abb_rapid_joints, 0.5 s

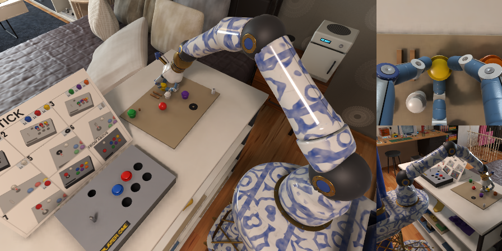R joints 20 54 3 76 23 24 78, 723 -166 857, 50 4 -87, -37 -90 -25, 25, tips 0 -20 146, 18 10 146, -18 10 146. Torso joints 524. Base. Camera 205 365 1505, 36 -50 -79, -80 -60 3
MoveAbsJ [19.6,53.9,2.5,75.7,23.0,24.3,78.1], vmax, fine, tool0;
g_MoveTo 24.6;
Set_thumb [0.0,-19.6,146.4];
Set_index [17.7,10.5,146.4];
Set_middle [-17.7,10.5,146.4];
Set_torso [524.3];
Set_base [0.0,0.0,0.0];

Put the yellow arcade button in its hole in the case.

MoveAbsJ [16.8,41.5,3.1,87.0,21.1,23.8,81.9], vmax, fine, tool0;
g_MoveTo 9.9;
Set_thumb [0.0,-14.6,144.3];
Set_index [11.0,6.2,143.3];
Set_middle [-11.2,6.4,143.3];
Set_base [0.1,0.1,0.0];
